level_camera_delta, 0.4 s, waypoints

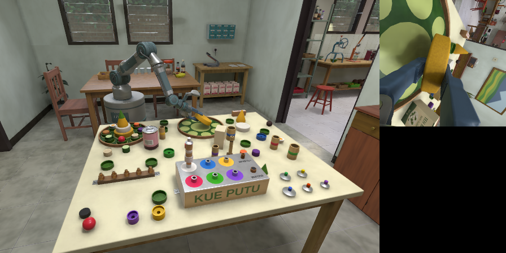R 89 585 1359, 83 51 23, 49 -86 13, 35. Base. Camera 694, 1 45 89, 100 -1 0

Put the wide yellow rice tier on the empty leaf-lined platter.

R499520499500501500524
